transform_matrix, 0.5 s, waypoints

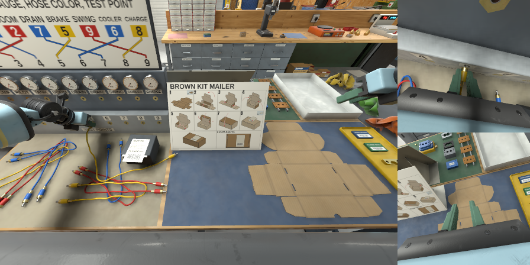R 501 -441 309, 58 0 -82, 0 -100 0, 27. L 628 513 83, 54 1 -84, 0 -100 -1, 14. Base. Head 0 47. Camera 142 0 548, 68 0 -73, 0 -100 0
right matrix: 0.816 -0.001 0.578 0.501 -0.002 -1.000 0.000 -0.441 0.578 -0.001 -0.816 0.309; gripper: 0.027
left matrix: 0.839 0.001 0.545 0.628 -0.003 -1.000 0.006 0.513 0.545 -0.007 -0.839 0.083; gripper: 0.014
base: 0.000 0.000 0.000
head: 0.001 0.819

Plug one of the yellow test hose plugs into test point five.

right matrix: 0.808 -0.002 0.590 0.503 -0.001 -1.000 -0.002 -0.441 0.590 0.001 -0.808 0.308
left matrix: 0.830 -0.001 0.557 0.630 -0.005 -1.000 0.006 0.513 0.557 -0.008 -0.830 0.083; gripper: 0.000
head: 0.000 0.818
